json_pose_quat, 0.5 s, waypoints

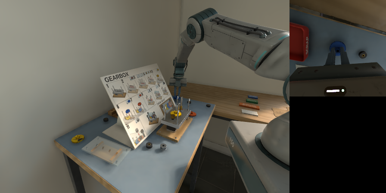R 349 -581 889, 1 0 -100, -100 0 -1, 14. Base. Camera 345 320 1231, 24 -90 -37, -97 -25 -1
{"arm": {"position": [0.349, -0.581, 0.889], "rotation": [0.002, -0.705, 0.709, -0.001], "gripper": 0.014}, "base": [0.000, 0.000, 0.000]}

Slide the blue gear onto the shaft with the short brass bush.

{"arm": {"position": [0.343, -0.440, 1.006], "rotation": [0.001, -0.651, 0.759, 0.001], "gripper": 0.000}}
